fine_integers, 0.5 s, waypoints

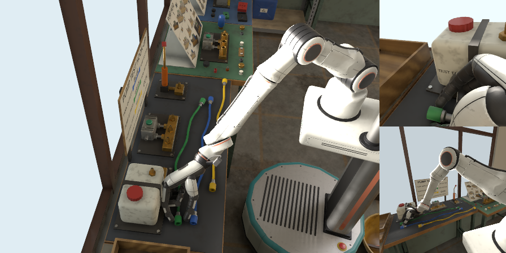R 535 595 21, -22 63 -74, 95 32 -1, 14, tips 21 41 177, 27 91 178, 4 62 106, -14 57 94, -30 56 85. Camera 352 1202 1115, 18 -67 -72, -95 -30 4
53471,59547,2050,-14548,-20196,-5476,1414,2113,4124,17671,2720,9120,17796,424,6217,10575,-1378,5747,9379,-3022,5577,8457

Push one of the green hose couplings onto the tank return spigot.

53401,59534,1888,-14548,-20199,-5446,617,2081,4907,17691,2720,9020,17796,244,6214,10573,-1380,5745,9387,-2991,5580,8466
